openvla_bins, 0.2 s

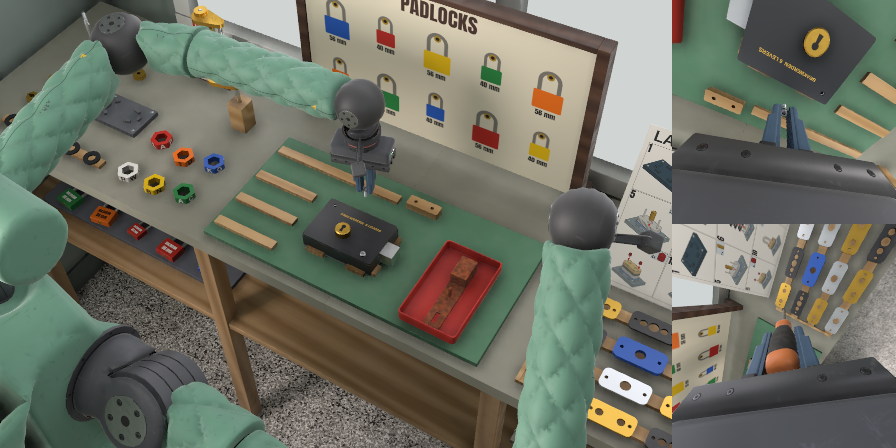R 375 58 1335, 29 29 91, 8 94 -32, 29. L 56 -74 1714, 7 64 77, -95 -20 25, 9. Camera 1361, -6 -64 -76

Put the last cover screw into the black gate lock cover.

128 128 128 128 128 128 2 110 131 127 123 79 70 1
